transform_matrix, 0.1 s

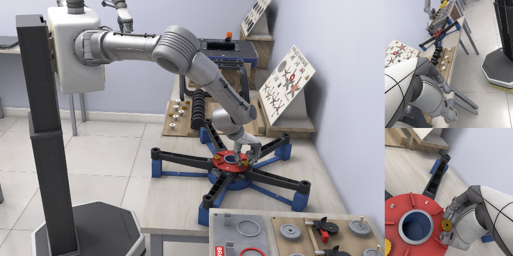R 543 -506 875, 0 0 -100, 100 2 0, 25, tips 15 31 134, 26 72 135, 7 72 135, -11 43 71. L 365 579 1092, 0 0 -100, -17 99 0, 4, tips 17 -36 122, 19 -66 124, 7 -47 80, -11 -43 71. Base. Camera -117 -1516 1620, 36 81 -46, 92 -38 4
right matrix: -0.015 1.000 0.001 0.543 1.000 0.015 0.000 -0.506 0.000 0.001 -1.000 0.875; gripper: 0.025; thumb: 0.015 0.031 0.134; index: 0.026 0.072 0.135; middle: 0.007 0.072 0.135; ring: -0.011 0.043 0.071
left matrix: -0.985 -0.170 0.000 0.365 -0.170 0.985 0.000 0.579 0.000 0.000 -1.000 1.092; gripper: 0.004; thumb: 0.017 -0.036 0.122; index: 0.019 -0.066 0.124; middle: 0.007 -0.047 0.080; ring: -0.011 -0.043 0.071
base: 0.000 0.000 0.000

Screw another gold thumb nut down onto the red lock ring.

right matrix: 0.002 1.000 -0.001 0.543 1.000 -0.002 0.000 -0.506 0.000 -0.001 -1.000 0.876; gripper: 0.018; thumb: 0.016 0.035 0.134; index: 0.026 0.068 0.135; middle: 0.007 0.067 0.135; ring: -0.011 0.044 0.071
left matrix: -0.985 -0.170 0.000 0.365 -0.170 0.985 -0.001 0.579 0.000 -0.001 -1.000 1.092; index: 0.018 -0.065 0.124
